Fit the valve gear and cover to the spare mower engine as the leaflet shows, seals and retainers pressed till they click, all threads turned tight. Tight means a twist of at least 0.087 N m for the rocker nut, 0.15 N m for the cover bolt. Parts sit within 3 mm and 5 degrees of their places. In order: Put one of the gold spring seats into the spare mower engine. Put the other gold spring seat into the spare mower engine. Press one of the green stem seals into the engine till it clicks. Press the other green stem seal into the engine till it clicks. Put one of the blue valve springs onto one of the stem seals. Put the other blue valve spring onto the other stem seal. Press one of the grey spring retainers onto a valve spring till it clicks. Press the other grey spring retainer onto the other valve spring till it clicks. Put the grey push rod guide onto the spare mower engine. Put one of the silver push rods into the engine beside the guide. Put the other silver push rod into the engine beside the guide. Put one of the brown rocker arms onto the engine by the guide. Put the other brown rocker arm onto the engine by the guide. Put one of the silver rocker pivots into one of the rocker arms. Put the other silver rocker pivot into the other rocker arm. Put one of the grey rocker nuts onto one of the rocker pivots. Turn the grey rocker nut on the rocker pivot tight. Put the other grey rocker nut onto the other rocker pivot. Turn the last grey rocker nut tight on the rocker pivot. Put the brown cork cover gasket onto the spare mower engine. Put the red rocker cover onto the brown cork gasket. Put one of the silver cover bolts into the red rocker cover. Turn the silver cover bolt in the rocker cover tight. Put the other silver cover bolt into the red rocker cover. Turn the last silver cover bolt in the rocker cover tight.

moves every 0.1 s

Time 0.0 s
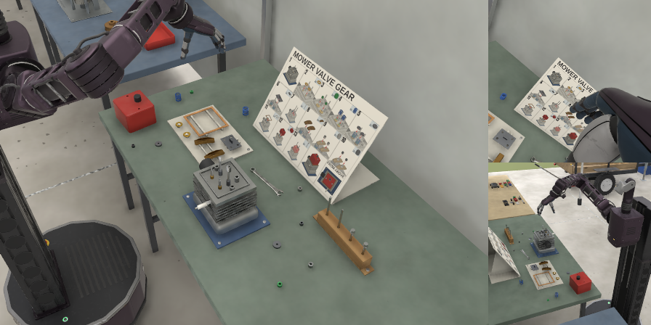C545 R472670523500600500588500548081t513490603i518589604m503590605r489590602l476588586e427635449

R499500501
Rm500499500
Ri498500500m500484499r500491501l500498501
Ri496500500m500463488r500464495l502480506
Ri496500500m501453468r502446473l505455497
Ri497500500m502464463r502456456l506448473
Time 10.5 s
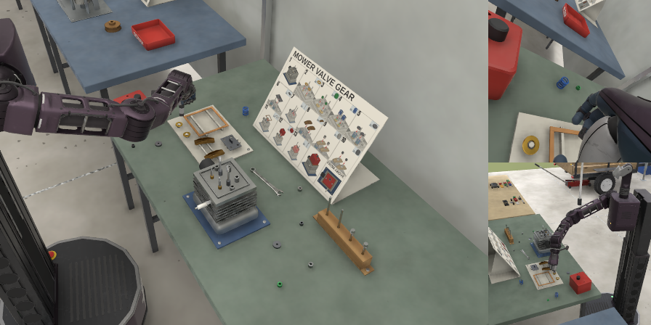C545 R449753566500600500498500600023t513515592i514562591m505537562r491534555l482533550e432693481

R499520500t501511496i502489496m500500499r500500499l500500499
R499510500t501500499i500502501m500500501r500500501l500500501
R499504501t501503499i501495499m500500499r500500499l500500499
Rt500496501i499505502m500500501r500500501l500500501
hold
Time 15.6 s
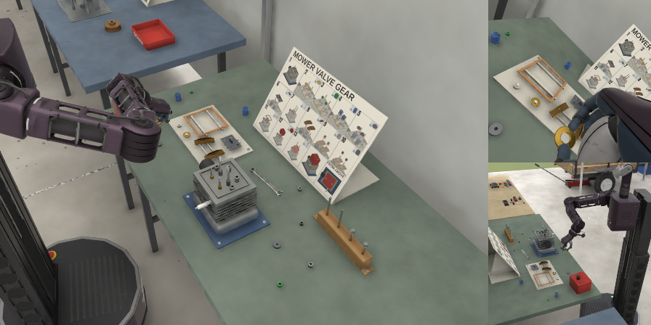C545 R437734524498600500586502551010t514523591i515553591m505537556r492535550l482534545e442681450

R511482449497533502500e511418498
R516483450497533502500e502433494
R519484452497533502500e497449490
R523486454498533502500e494457487
R528488456498533502500t501503498r500501499e492459488
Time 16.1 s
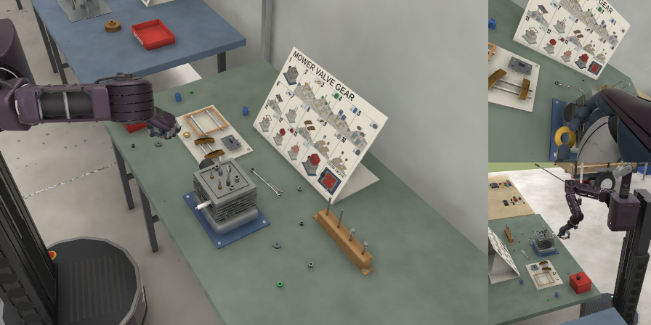C545 R446726501495600500600505499010t514523591i515553591m505537556r492535550l482534545e443650445

R532490458499533502500e491461489
R536491460499533502500e491470490
R539493463499532501500e494485488
R541495466499532501500e496495488
R538499472500529501500
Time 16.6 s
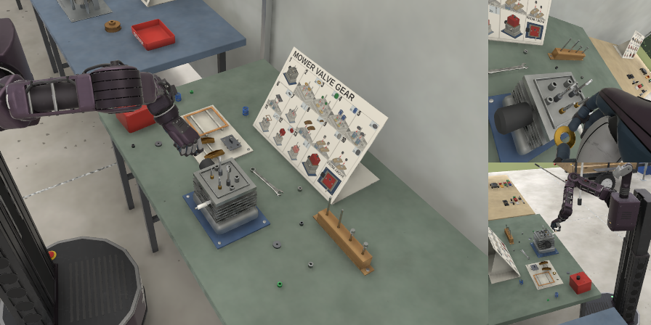C545 R463723484493600502588507452010t515523591i515553591m505537556r492535549l482534545e440639439

R534501478500524501500
R528504485500517500500
R524507489499510500500
R517509493500505500500
R511510495
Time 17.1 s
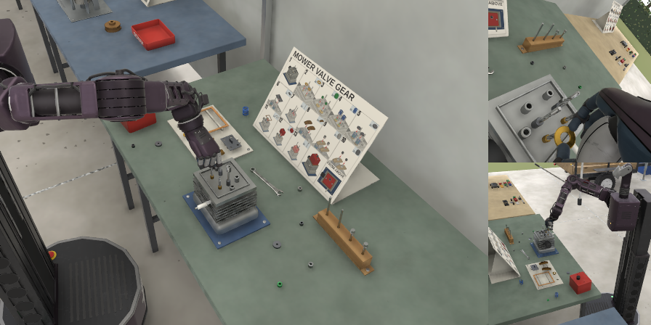C545 R477727476492600505571509430010t515523591i515553591m505537556r492535549l482534545e441643438

R504506498500500499500
hold
hold
R499499501
hold
R500500500
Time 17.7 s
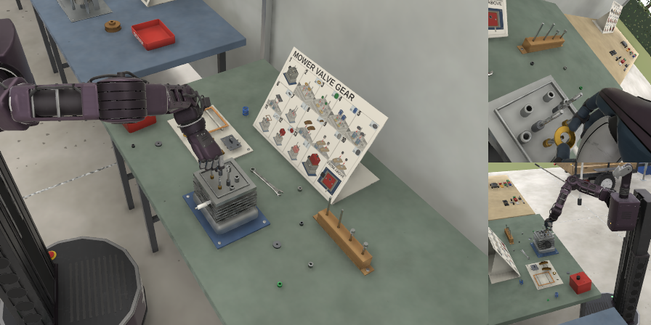C545 R478728475493600505572508431010t515523591i515553591m505537556r492535549l482534545e441644438

R500500499502500502500
R500504498
R500510499
R499516500
R499517501500500500500
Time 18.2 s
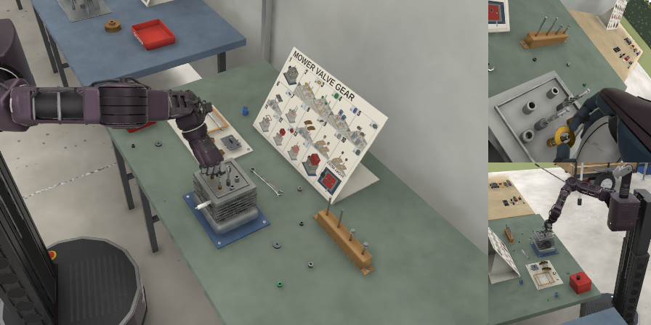C545 R479731475491599506571511431010t515523591i515553591m505537556r492535549l482534545e441647437

R498516501e503508506
R499513501
R499509501
R499506501
R499504500
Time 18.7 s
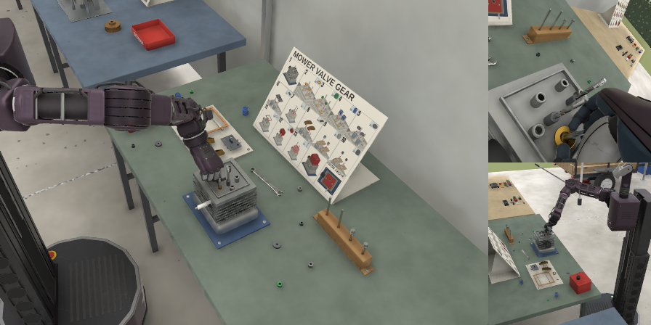C545 R479738475491599506571511431010t515523591i515553591m505537556r492535549l482534545e442650439

R499503500
R499502500
hold
hold
hold
Rt499501499i500499500
